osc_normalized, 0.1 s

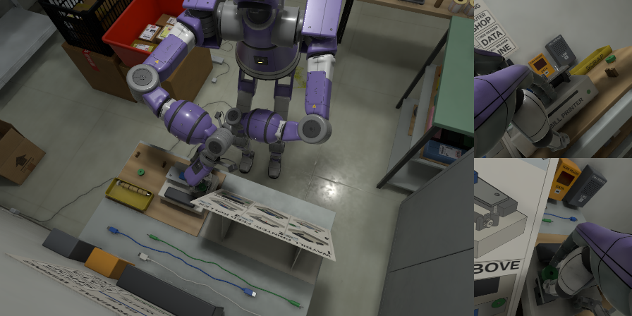R 550 -111 108, 0 1 -100, 67 -75 -1, 10, tips 12 29 124, 16 64 125, 6 43 68, -10 40 60. L 447 -152 52, 46 -26 -85, -73 43 -53, 60, tips 15 -10 124, 24 -85 125, 7 -84 125, -10 -40 66. Base. Camera 887 151 1086, -43 -15 -89, -22 97 -6

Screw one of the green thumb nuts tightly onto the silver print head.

[0.000, 0.000, 0.000, 0.002, 0.000, -0.016, 1.00, 0.008, 0.001, 0.000, 0.000, 0.000, 0.000, 0.000, 0.000, -0.011, 0.000, 0.001, -0.010, 0.000, 0.000, 0.000, 0.000, 0.000, 0.000, -0.23, 0.000, 0.000, 0.000, 0.000, 0.000, 0.000, 0.000, 0.000, 0.000, 0.000, 0.000, 0.000, 0.000, 0.000, 0.000]
